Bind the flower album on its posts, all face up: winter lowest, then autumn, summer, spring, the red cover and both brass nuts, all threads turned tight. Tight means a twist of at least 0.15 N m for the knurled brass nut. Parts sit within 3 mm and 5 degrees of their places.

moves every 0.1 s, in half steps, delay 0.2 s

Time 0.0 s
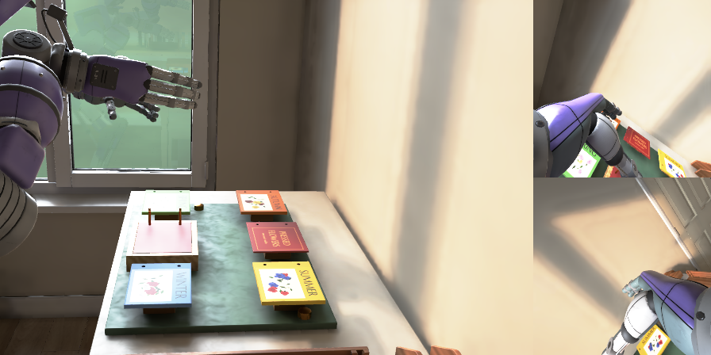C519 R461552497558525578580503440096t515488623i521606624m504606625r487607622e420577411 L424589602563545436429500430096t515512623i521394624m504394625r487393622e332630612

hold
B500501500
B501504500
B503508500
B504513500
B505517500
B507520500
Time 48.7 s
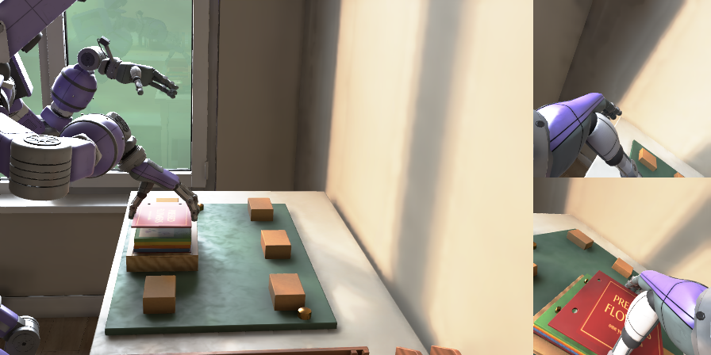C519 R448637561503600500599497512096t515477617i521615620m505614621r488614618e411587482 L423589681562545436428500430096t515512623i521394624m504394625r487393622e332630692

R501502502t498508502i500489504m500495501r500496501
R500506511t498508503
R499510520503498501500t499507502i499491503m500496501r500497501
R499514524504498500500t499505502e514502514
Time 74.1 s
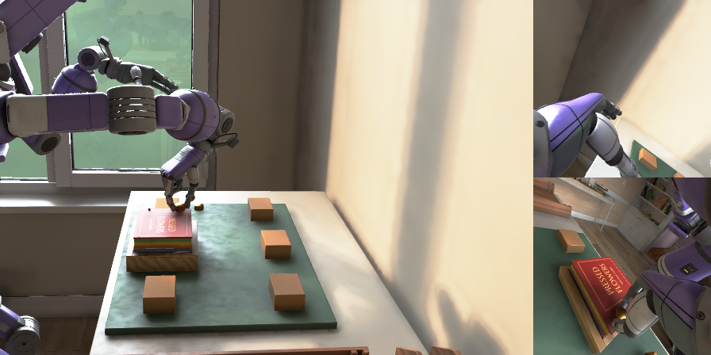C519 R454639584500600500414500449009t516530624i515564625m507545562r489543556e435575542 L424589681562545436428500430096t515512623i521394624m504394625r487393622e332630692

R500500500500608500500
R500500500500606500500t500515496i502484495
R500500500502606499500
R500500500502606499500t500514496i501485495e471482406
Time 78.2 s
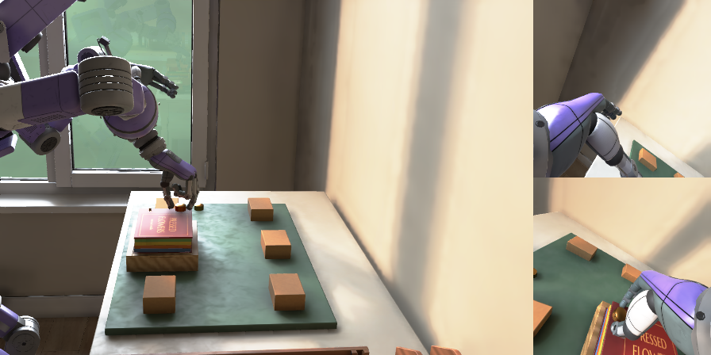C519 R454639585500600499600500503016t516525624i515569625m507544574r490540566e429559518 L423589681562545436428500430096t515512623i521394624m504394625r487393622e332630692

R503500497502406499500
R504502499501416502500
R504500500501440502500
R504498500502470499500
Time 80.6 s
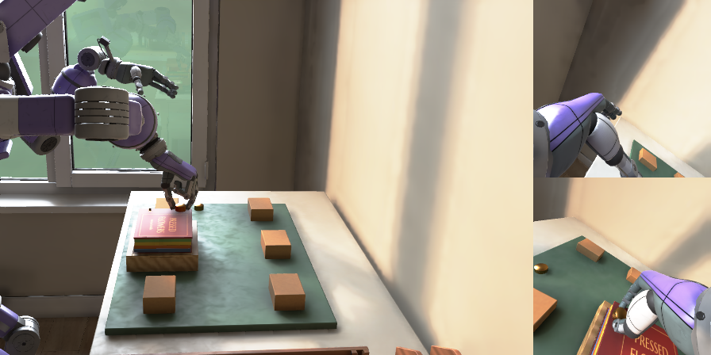C519 R454639585500600500600500496009t515530624i515564625m507544564r490542557e429570510 L424589681562545436428499430096t515512623i521394624m504394625r487393622e332630691

R500500500498608501500t502513496i501487496r500501499e512490594
R500500500498606501500i501488496e503470587
R500498500498608501500t502512496
R498500501500608500500t502512497
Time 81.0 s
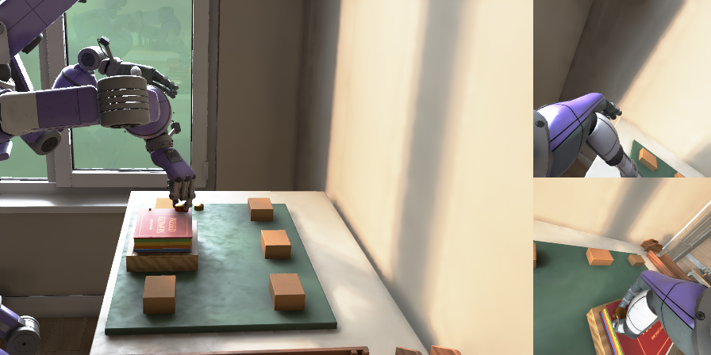C519 R454640585500600501566501425010t515530624i516564625m507545563r490543556e434568531 L424589681562545436428499430096t515512623i521394624m504394625r487393622e332630692

R500500500500606500500
R500498500500608500500t502513497i502486496
R500500500500606500500t502514496e503524520
R500500500500606500500
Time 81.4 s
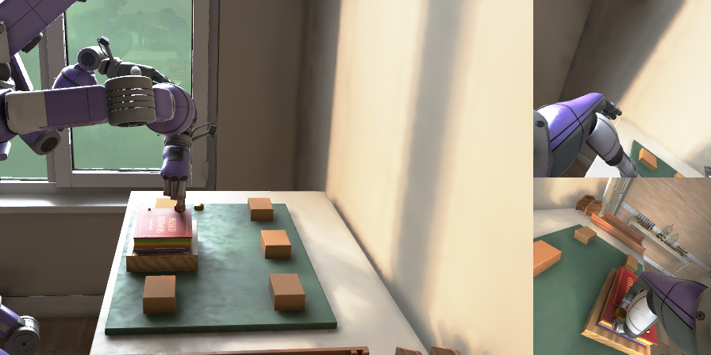C519 R454639585500600500491500400010t515530624i515564625m507545563r490543555e435570543 L424589681562545436428500430096t515512623i521394624m504394625r487393622e332630692

R500500500500606500500
R500500500500608500500t502512497i502487496
R500500500500608500500
R500500500500606500500t501509498i502489497
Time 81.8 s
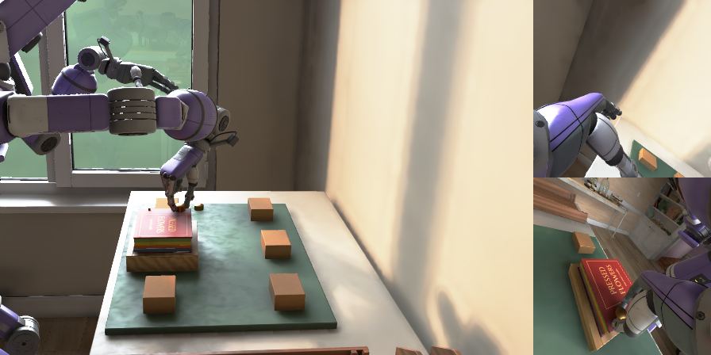C519 R454639585500600500422500437010t516531624i515565625m507545563r490543555e435575544 L424589681562545436428500430096t515512623i521394624m504394625r487393622e332630692

R500500500500606500500t500504499i501494499e497500430
R500500500500608500500m500500501r500500501
R501500502500610500500t500505498i500492498
R500500500500606500500t500507498i500491497
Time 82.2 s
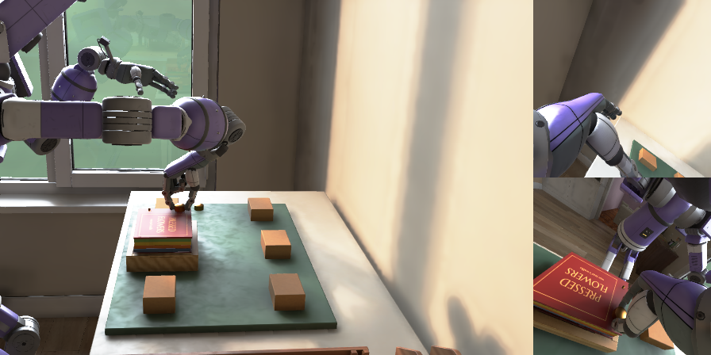C519 R454639585500600500401500512010t516530624i516565625m507545563r490543555e435578532 L423589681562545436428500430096t515512623i521394624m504394625r487393622e332630691

R502500499500606500500t500508498i501490497
R500500500502608499500t501511497i502489497m500500499e466478410
R499500498502608499500t501515496i502486496
R499500498502598499500t501512497i501489497
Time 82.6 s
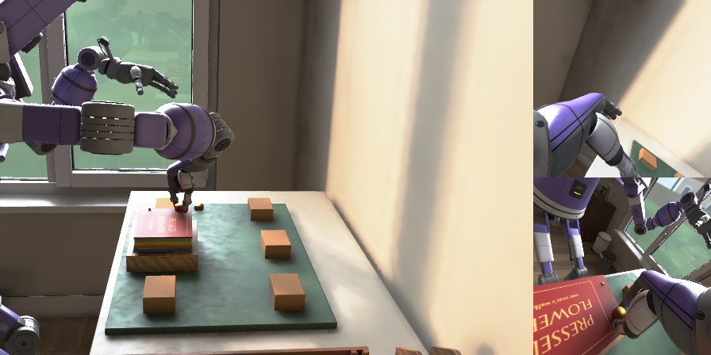C519 R454640585500600499440501580010t516529624i515564625m507545563r490543556e431576512 L423589681562545436428500430096t515512623i521394624m504394625r487393622e332630692

R498500501503560501500t501504499i500496499m500500501
R498498501502522499500t501499500i500501500m500500501
R501500502500504500500t501498500
Rt501498500i500502500
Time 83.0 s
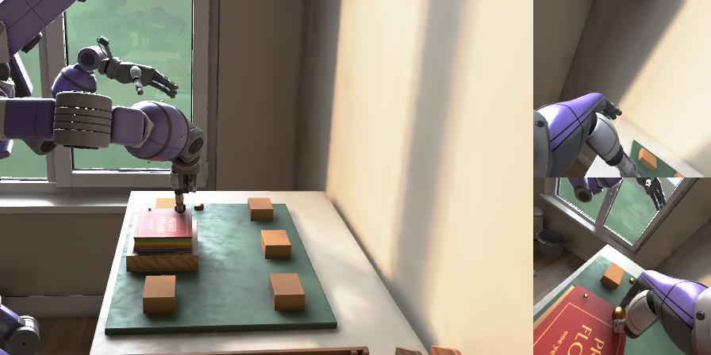C519 R453640585500600500493500600011t514529624i515565625m507545563r490543556e424571499 L423589681562545436428500430096t515512623i521394624m504394625r487393622e332630692

R500500500i500502500
hold
hold
R500500500500492500500
R500502500499456498500i500499500
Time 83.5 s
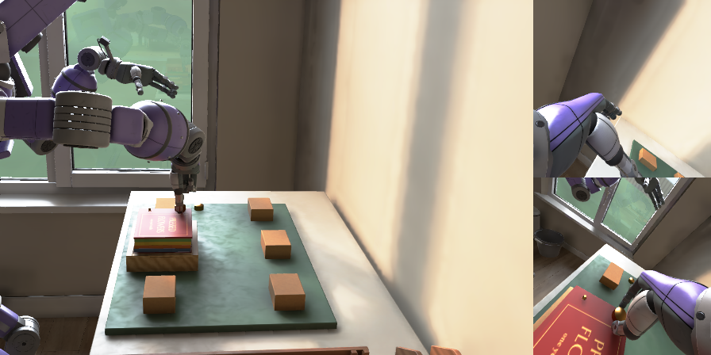C519 R454639585500600500494500600015t515527624i515567625m507545563r490543556e424570499 L423589681562545436428500430096t515512623i521394624m504394625r487393622e332630692

R500502500498416501500t500499500i501500500m500499503r500499503
R500502500498396501500i500501500m500499506r500499505
R500500500500394500500r500499505
R500500500500392500500t500499500m499500506r500499505
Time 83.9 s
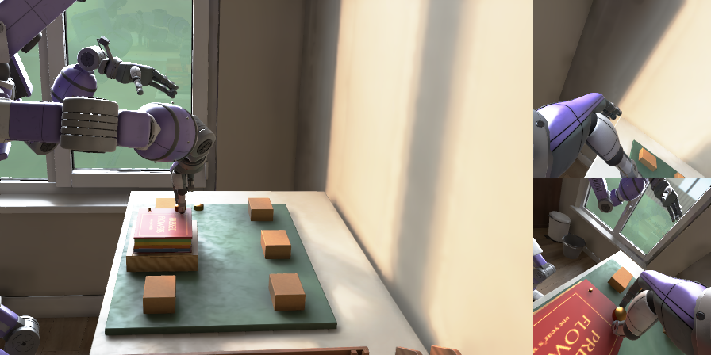C519 R454640584500600499462501593015t515527624i515567625m507545564r490543557e427574504 L423589681562545436428500430096t515512623i521394624m504394625r487393622e332630692

R501500502500392500500m499500505r500499504e529504604
R501500502498392501500m500499503r500499504
R500498500497390499500m500500502r500499503
R500500500497392499500m500500502
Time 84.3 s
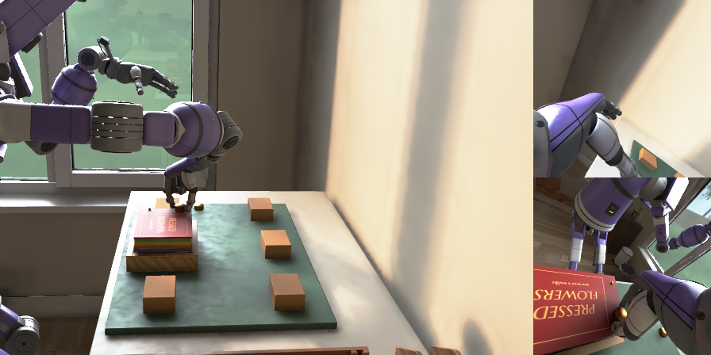C519 R454640585500600501408500538016t515525624i515569625m506544572r490541563e434578523 L423589681562545436428500430096t515512623i521394624m504394625r487393622e332630692

R500500500497394499500e502484572
R500500500497394499500e494460558
R500498500499392498500e493448548
R500498500499392498500
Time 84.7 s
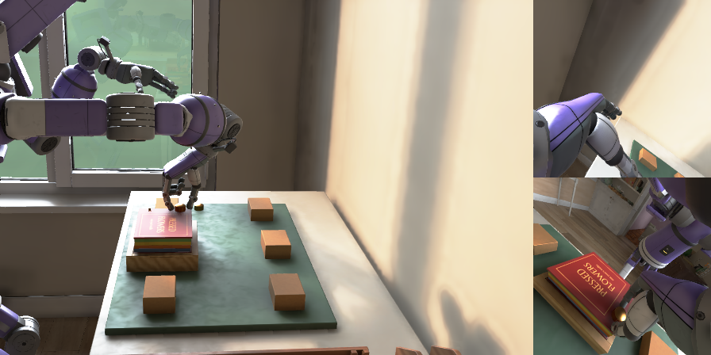C519 R454640585500600501408500460016t515525624i515569625m506543574r490540566e435577540 L424589681562545436428500430096t515512623i521394624m504394625r487393622e332630692

R499502498500392500500
R502500499500392500500
R502500499500392500500
R500500500500392500500e494464472
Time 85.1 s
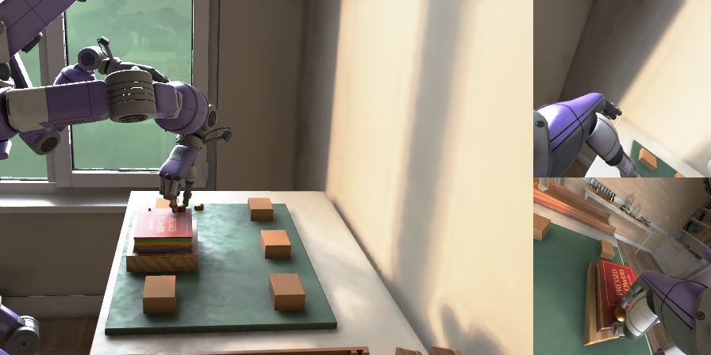C519 R453640585500600501465500406016t515525624i515569625m506543574r490540566e434568546 L423589681562545436428500430096t515512623i521394624m504394625r487393622e332630692

R500500500500392500500
R500498500500394500500
R500500500500396500500
R500500500500392500500
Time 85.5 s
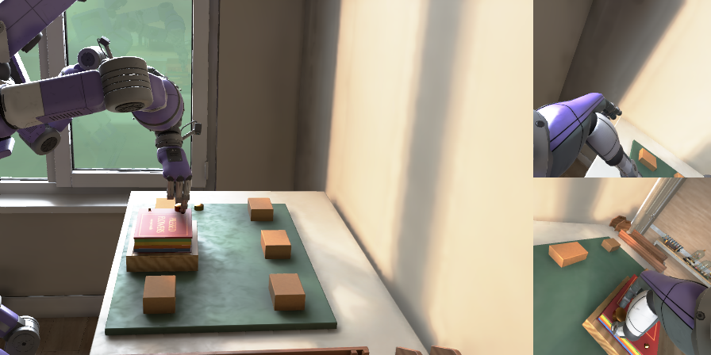C519 R454640585500600500545500411016t515525624i515569625m506543574r490540566e433561540 L423589681562545436428500430096t515512623i521394624m504394625r487393622e332630691

R500500500500392500500
R500500500502394499500
R500500500502394499500e475526390
R499500498500394500500e470542387
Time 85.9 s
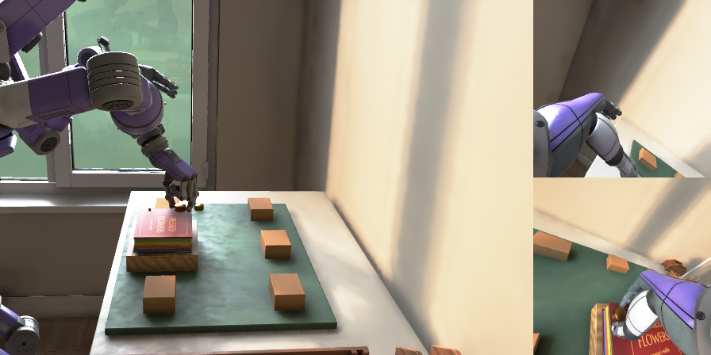C519 R454640585500600500595500470016t515525624i515569625m506543574r490540566e431558525 L423589681562545436428500430096t515512623i521394624m504394625r487393622e332630691

R501500497500394500500
R502500499503404501500
R502502499501418502500
R504498499503434501500e485486482
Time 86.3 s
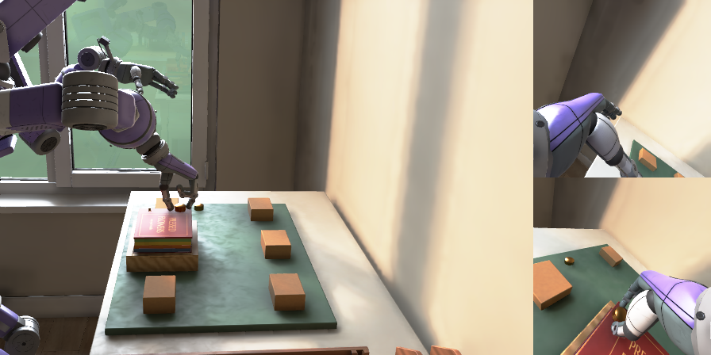C519 R453640585500600499588500547016t515525624i515569625m506543574r490540566e425564503 L423589681562545436428500430096t515512623i521394624m504394625r487393622e332630691

R504498499502462499500
R503498501502488499500
hold
hold
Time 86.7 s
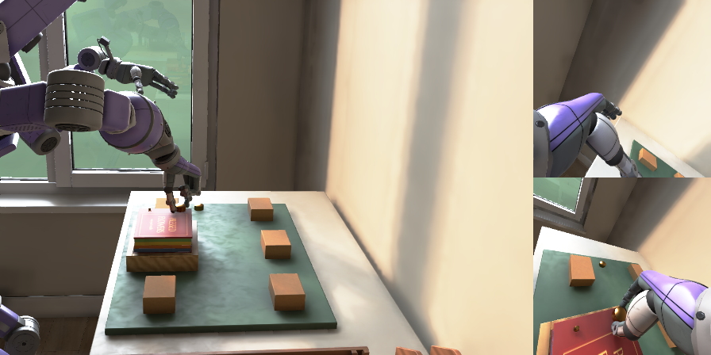C519 R454639585500600500557500582016t515525624i515569625m506543574r490540566e421562498 L424589681562545436428500430096t515512623i521394624m504394625r487393622e332630691

Rt500503500i500497500
Rt500504500i500496500
Ri500496500
Rt500501500i500499500
Rt501507498i501494498m500500499r500500499
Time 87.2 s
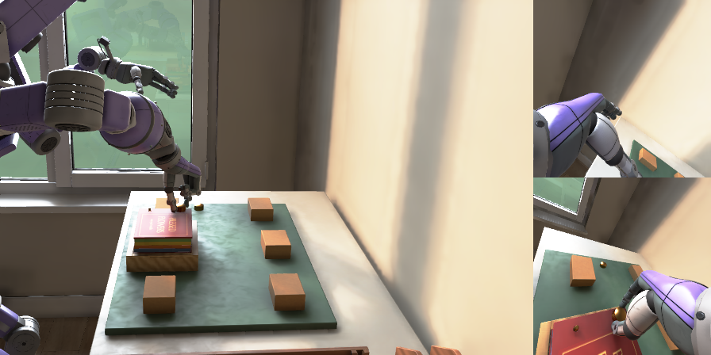C519 R454639585500600500557500582013t515527624i515567625m506543574r490540566e421562498 L423589681562545436428500430096t515512623i521394624m504394625r487393622e332630692

Rt501515496i502486496m500500497r500500497
Rt502520493i503481493
Rm500500497r500500497
Rt501520494i502482494m500500497r500500497
Rt502519494m500500497
R500500500500510500500m500500497r500500497
R500502500498540501500m500500497r500500497e507534497
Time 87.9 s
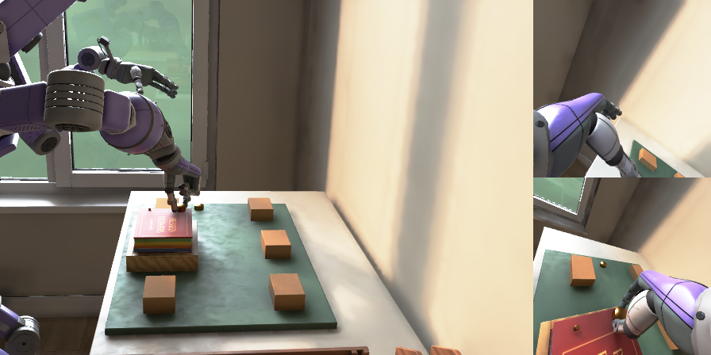C519 R454640585500600500557500582009t515529624i516564625m506543570r490540562e421562498 L423589681562545436428500430096t515512623i521394624m504394625r487393622e332630692

R502500499498572501500t502517495i503484495m500500497
R501500497500592500500t502512497i502489497m500500497r500501497
R500500500501602497500t501513496i502487496m500500497
R501500502499606498500t502514496i502486495
